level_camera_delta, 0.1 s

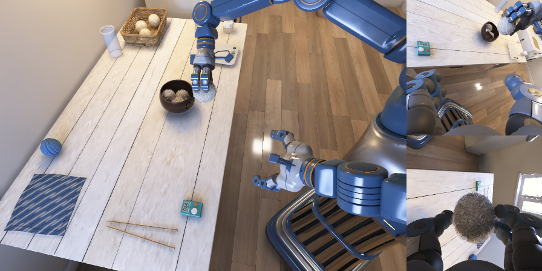R -12 541 580, -5 68 -73, -22 -72 -66, 58, tips 0 -41 115, 15 39 117, -15 39 117. L 151 513 290, -45 64 62, 30 -55 78, 95, tips 0 60 116, 15 -58 117, -15 -58 117. Camera 811, -2 82 58, 100 3 0

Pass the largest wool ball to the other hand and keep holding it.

R528493458484500491485t500503500i500497500m500498500 L496500508509511512501t500500500i500500500m500500500
